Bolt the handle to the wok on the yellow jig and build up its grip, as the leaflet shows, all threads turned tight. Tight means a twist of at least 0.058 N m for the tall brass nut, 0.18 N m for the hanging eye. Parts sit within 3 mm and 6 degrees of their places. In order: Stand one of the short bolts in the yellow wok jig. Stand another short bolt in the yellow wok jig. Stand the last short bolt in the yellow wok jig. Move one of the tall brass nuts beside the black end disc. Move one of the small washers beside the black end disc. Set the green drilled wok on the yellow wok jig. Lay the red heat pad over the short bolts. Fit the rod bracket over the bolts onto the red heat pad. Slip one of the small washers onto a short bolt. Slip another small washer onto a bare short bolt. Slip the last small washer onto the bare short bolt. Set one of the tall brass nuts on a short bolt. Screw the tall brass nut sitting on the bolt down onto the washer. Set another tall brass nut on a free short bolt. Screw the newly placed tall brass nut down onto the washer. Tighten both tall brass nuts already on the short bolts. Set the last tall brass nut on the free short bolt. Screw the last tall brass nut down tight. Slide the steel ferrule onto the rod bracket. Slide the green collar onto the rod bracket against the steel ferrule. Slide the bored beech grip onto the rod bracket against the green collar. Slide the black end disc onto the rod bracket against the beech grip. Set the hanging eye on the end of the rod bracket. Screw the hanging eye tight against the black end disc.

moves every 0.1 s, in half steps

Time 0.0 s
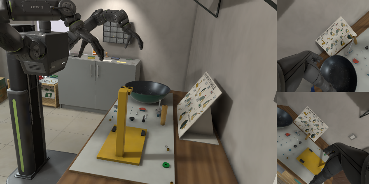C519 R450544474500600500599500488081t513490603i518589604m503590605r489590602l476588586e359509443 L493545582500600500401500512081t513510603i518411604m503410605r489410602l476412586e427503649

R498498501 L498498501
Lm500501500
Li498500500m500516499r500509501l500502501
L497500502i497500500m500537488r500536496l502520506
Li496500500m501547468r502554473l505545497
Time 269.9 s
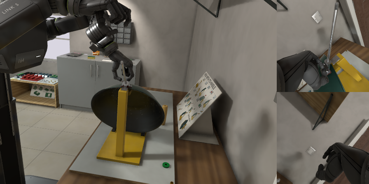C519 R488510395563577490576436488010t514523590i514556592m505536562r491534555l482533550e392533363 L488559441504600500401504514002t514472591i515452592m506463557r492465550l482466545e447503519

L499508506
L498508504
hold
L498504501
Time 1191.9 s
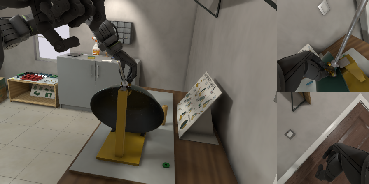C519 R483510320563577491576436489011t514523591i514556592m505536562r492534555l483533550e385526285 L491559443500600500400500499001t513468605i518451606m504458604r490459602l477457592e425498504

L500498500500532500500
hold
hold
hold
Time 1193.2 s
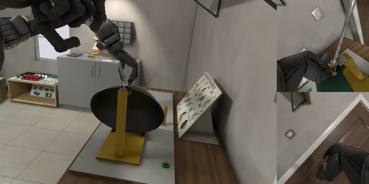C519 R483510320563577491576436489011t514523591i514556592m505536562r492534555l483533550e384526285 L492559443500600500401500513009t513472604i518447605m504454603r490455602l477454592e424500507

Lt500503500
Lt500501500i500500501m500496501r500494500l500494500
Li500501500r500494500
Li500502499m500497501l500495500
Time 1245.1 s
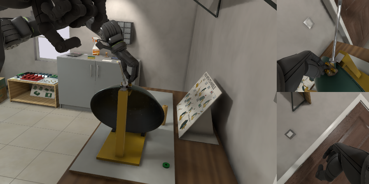C519 R483510320563577491576436489011t514523591i514556592m505536562r492534555l483533550e384526285 L492559443500600500408500538000t511448597i518454605m503460603r490460602l477458591e422503510

Lt504491493i499516493
Lt504490492i500517493r500501500l500501500
Li502517494
Lt505492492i504515495m501505497
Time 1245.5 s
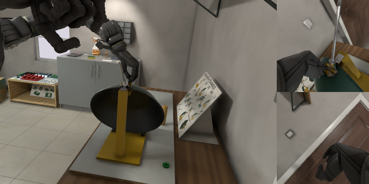C519 R483510320563577491576436489011t514523591i514556592m505536562r492534555l483533550e384526285 L493559443500600500408500538000t509448596i514454605m502460604r490461602l477459591e422503510

L494496506t504499498i505510497m501502498
L493490504t502507503i503505499m501500500
L493486500t499517508i496498501m500496502
L496478501r500497500l500497500
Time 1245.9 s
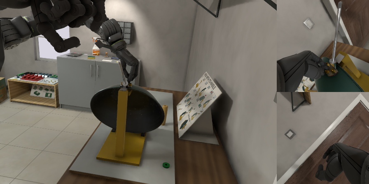C519 R483510320563577491576436489011t514523591i514556592m505536562r492534555l483533550e384526285 L492557443500600500408500538000t512452597i521453607m503461603r490461602l477460591e422503510

L498480504i498501500r500501500l500501500
Lt499511504r500499500l500500501
Li500501500r500498500l500498500
hold
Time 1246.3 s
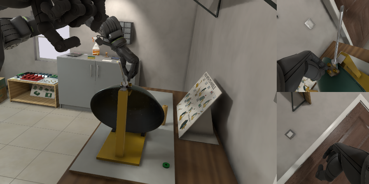C519 R483510320563577491576436489011t514523591i514556592m505536562r492534555l483533550e385526285 L492556444500600500408500538000t512454597i520454607m503461603r490459602l477458592e422502510

Lt498510504
hold
Lt498509503m500497501
Li501499500
Lt498511503i500498500m500496501r500498500l500498500
Lt497516504i501492501m499491502r500494500l499495501
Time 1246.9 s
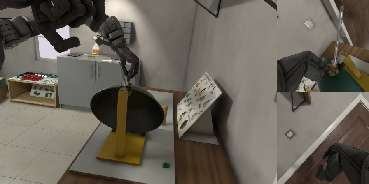C519 R483510320563577491576436489011t514523591i514556592m505536562r492534555l483533550e384526285 L492556443500600500408500538000t512456597i520455606m503461602r490458602l477456591e422502510

L497498499t497520505m499488502r500492500l500493500
Lt497520505i501489502m499488502r500492500l501493500
Lt499510502i501491501m501493501l501494500
Lt501503501i500493501r500497500
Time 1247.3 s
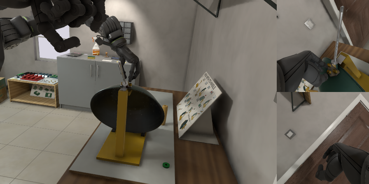C519 R483510320563577491576436489011t514523591i514556592m505536562r492534555l483533550e384526285 L492555443500600500408500538014t510475602i521447608m503449604r490449602l477448592e422502510

Lt501500501i499497500
Lt501499501
Lt501499501i499498499
Lt501499501i499498499
Lt501499501i499497499
Lt501499501i499497499
Lt501499501i499497499
Lt501499501i500497499
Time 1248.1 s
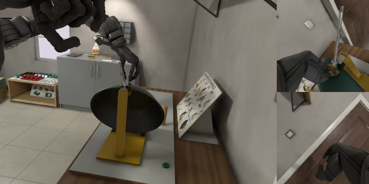C519 R483510320563577491576436489011t514523591i514556592m505536562r492534555l483533550e384526285 L492555443500600500408500538013t512474604i517449608m504448605r489448602l477446592e422502510

Li500496499
hold
Li500497499
Li500501498
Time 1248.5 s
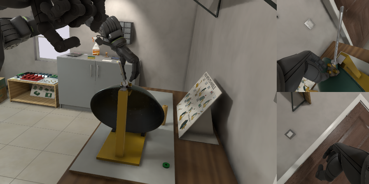C519 R483510320563577491576436489011t514523591i514556592m505536562r492534555l483533550e384526285 L492555443500600500408500538013t512473605i517447606m504448605r489448602l477446592e422502510

hold
hold
L496500505482502495500
L496502508467504491500m500501500
L494508509467504491500
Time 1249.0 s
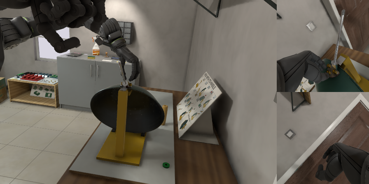C519 R483510320563577491576436489011t514523591i514556592m505536562r492534555l483533550e384526285 L492556443503599489408507539012t512473605i517448605m504448605r490448602l477446592e420504513

L496512508
L497514502492502498500
L499512498
L499510498
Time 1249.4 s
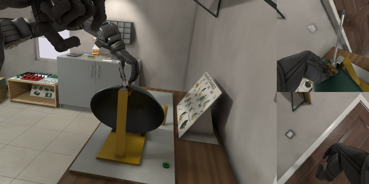C519 R483510320563577491576436489011t514523591i514556592m505536562r492534555l483533550e385526285 L492558443504598483409511540012t512473605i517448605m504449605r490448602l477446592e418508516

L497508499
hold
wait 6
L499498498
Li500500501
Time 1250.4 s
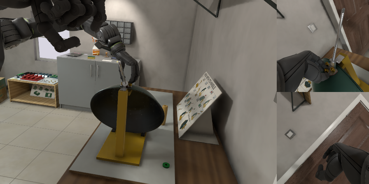C519 R483510320563577491576436489011t514523591i514556592m505536562r492534555l483533550e384526285 L492559444504598483409510540012t512473605i517449605m504449605r490448602l477446592e418508516

hold
hold
L497500499
Li501499500
Li501498500
L497500499
hold
hold
L497500499i500498500
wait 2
Lt500494500i500503501m500504501r500505500l500505500
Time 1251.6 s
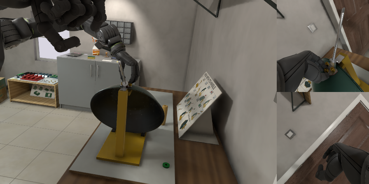C519 R483510320563577491576436489011t514523591i514556592m505536562r492534555l483533550e385526285 L492559444504598483409511540012t512473605i518449605m504449605r490448602l477446592e418508516

hold
Lt500494500i500505500m500505500r500505500l500505500
Lt500499499i500501499m500506499r500505500l500506500
Lt501496499i500504499m500501500r500506500l500506500
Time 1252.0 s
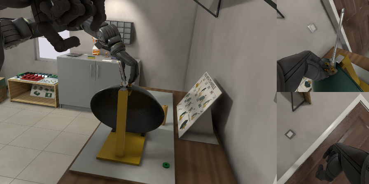C519 R483510320563577491576436489011t514523591i514556592m505536562r492533555l482533550e384526285 L492559444504598483409510540006t512471605i518450606m504454605r489454602l477452592e419508516

L497500499t502488496i499508498m500501499
Lt502480493i499512496m500502498
Lt503475490i499514495m500504498
Lt503476490r500501500
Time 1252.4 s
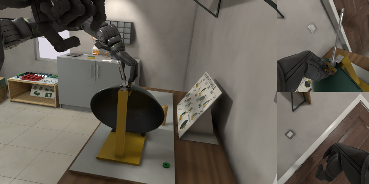C519 R483510320563577491576436489011t514523591i514556592m505536562r492534555l483533550e385526285 L492559444504598483409510540003t512470605i518451606m504457604r489458602l477457592e418508516

Lm500502499l500501500
hold
Li499515494
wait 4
Lt503480492i499513495
L499496498t502482493i499512496m500499501
Lt502484494i499511496m500498501
Lt502485495i498510497
L499496498t502486495
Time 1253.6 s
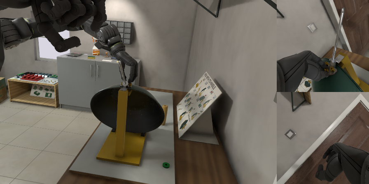C519 R483510320563577491576436489011t514523591i514556592m505536562r492534555l483533550e385526285 L492559444504599483409510539003t512469605i518451606m504457604r489459602l477458592e419508516

Li499509497
Lt502487496
hold
Lt502489496
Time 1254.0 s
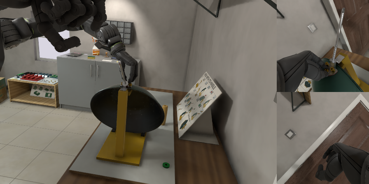C519 R483510320563577491576436489011t514523591i514556592m505536562r492534555l483533550e385526285 L492559444504598483409510540001t512468605i518451606m504457604r489459602l477458592e419508516

Li499508497m500499500
hold
hold
hold
